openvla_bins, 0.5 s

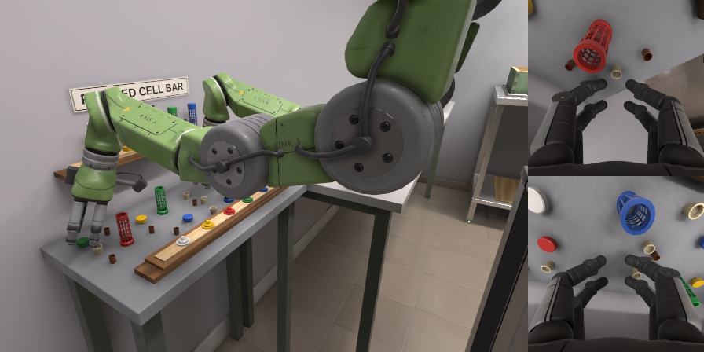R -166 9 884, -23 87 44, -30 36 -88, 25, tips 18 -21 147, 18 20 146, -18 21 147, -18 -21 147. L -356 115 622, -32 91 25, 34 36 -87, 25, tips 18 21 146, 18 -21 147, -18 -21 147, -18 21 147. Base. Camera 1191, -1 -92 -38

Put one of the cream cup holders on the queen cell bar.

120 141 93 132 102 135 52 128 128 128 128 128 128 128 128 128 128 128 128 128 128 128 128 128 128 53 128 128 128 128 128 128 128 128 128 128 128 128 128 128 128
